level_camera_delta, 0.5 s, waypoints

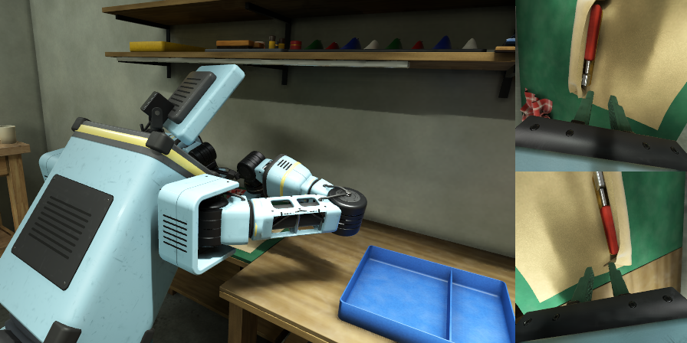R 33 438 1039, 17 91 38, 51 -41 76, 28. L -108 437 1123, 29 91 30, -52 41 -75, 28. Base. Camera 513, 1 27 96, 100 -5 0

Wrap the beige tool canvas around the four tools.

R486489477485500510500 L487489477485500511500 B500500500
